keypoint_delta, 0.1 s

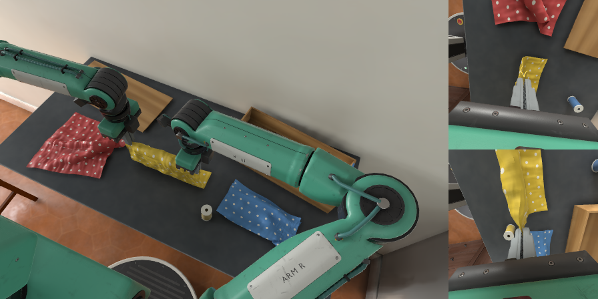R -44 689 357, -1 100 -1, 41 1 91, 2. L -239 691 444, 0 100 0, 41 0 91, 2. Base. Camera 1706, 4 85 52, 100 -5 0

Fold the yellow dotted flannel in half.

R486531467501500503497500495 L486532468497500496501499504 B500500500
